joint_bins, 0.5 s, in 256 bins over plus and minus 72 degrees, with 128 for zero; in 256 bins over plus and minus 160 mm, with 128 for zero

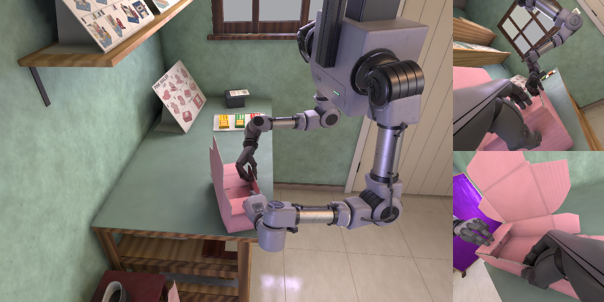R joints -22 0 117 53 -71 7, 303 -73 861, -26 81 -53, 96 20 -18, 0, tips 15 40 124, 21 53 125, 5 54 125, -11 53 122, -29 52 108. L joints -7 13 106 83 -89 -80, 339 113 876, 0 -55 -83, -1 83 -55, 52, tips 15 -16 124, 24 -83 125, 5 -84 125, -11 -40 63, -27 -37 57. Torso joints 532. Base. Camera 553 811 1653, -13 -80 -58, -98 19 -4

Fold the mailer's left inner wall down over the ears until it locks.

128 128 128 128 128 128 0 128 128 128 128 128 128 128 128 128 128 128 128 128 128 128 128 128 128 127 128 128 185 128 136 128 128 124 128 128 123 128 128 128 130 128 128 129 128 128 128 128
